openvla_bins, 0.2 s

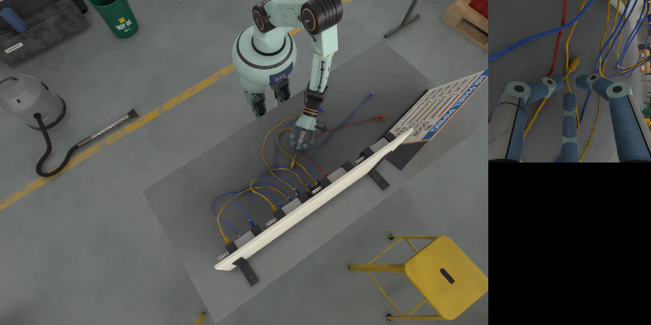R 243 -65 1281, -25 92 29, -94 -17 -29, 19, tips 0 -17 146, 15 9 147, -15 9 147. Base. Camera 2083, -8 -36 -93

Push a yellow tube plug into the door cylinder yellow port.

121 146 125 128 128 128 17 128 128 128 128 128 128 129 128 128 128 128 128
